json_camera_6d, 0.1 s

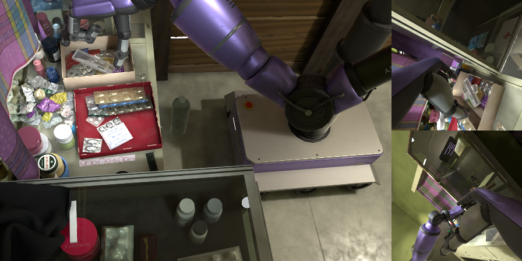R -34 -561 1127, 11 90 -41, -97 0 -26, 168, tips 26 -18 216, 37 182 218, 7 183 219, -22 184 213, -49 181 180. L -297 -231 1166, -32 71 63, 92 38 4, 92, tips 26 -1 218, 26 -162 219, 11 -76 129, -17 -71 114, -38 -70 102. Camera 1893, 10 -49 -87
{"right": {"position": [-0.034, -0.561, 1.127], "rotation": [0.236, -0.426, -0.873, -0.966, -0.004, -0.259], "gripper": 0.168, "thumb": [0.026, -0.018, 0.216], "index": [0.037, 0.182, 0.218], "middle": [0.007, 0.183, 0.219], "ring": [-0.022, 0.184, 0.213], "little": [-0.049, 0.181, 0.180]}, "left": {"position": [-0.297, -0.231, 1.166], "rotation": [0.215, -0.590, 0.779, 0.923, 0.384, 0.035], "gripper": 0.092, "thumb": [0.026, -0.001, 0.218], "index": [0.026, -0.162, 0.219], "middle": [0.011, -0.076, 0.129], "ring": [-0.017, -0.071, 0.114], "little": [-0.038, -0.070, 0.102]}}

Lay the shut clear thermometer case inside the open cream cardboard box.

{"right": {"position": [-0.034, -0.561, 1.127], "rotation": [0.237, -0.426, -0.873, -0.966, -0.005, -0.259], "gripper": 0.168, "thumb": [0.026, -0.018, 0.216], "index": [0.037, 0.182, 0.218], "middle": [0.007, 0.183, 0.219], "ring": [-0.022, 0.184, 0.213], "little": [-0.049, 0.181, 0.180]}, "left": {"position": [-0.279, -0.225, 1.126], "rotation": [0.187, -0.581, 0.792, 0.922, 0.382, 0.063], "gripper": 0.092, "thumb": [0.025, -0.002, 0.218], "index": [0.026, -0.162, 0.219], "middle": [0.011, -0.076, 0.130], "ring": [-0.017, -0.070, 0.116], "little": [-0.037, -0.069, 0.103]}}
